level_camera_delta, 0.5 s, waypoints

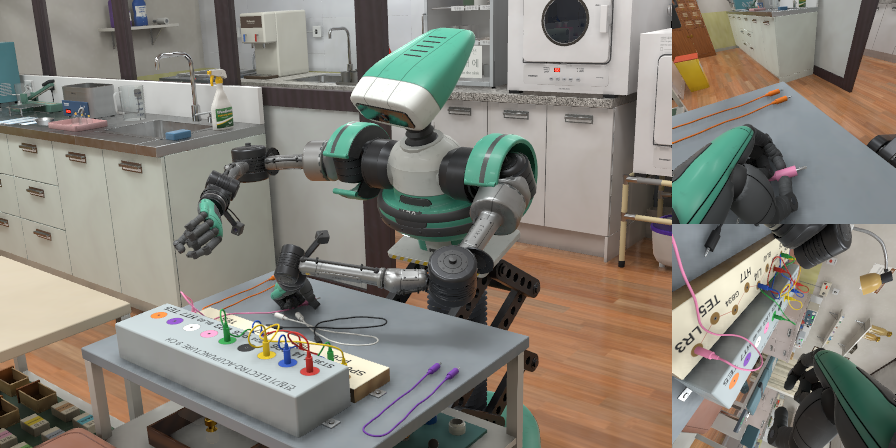R -347 500 1536, -71 43 -56, 62 1 -79, 12, tips 17 28 106, 18 66 107, 7 43 74, -10 40 66, -22 39 59. L -94 680 1663, 42 85 32, 60 1 -80, 0, tips 18 -35 105, 19 -57 107, 7 -44 73, -10 -40 65, -21 -39 58. Base. Camera 676, -1 28 96, 100 5 0

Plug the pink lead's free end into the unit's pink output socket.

R500500500500500500501t500500500i501501500m500500499r500500499l500500500 L500501499500500499499t501486494i503512493m500500494r500500494l501500497 B500500500
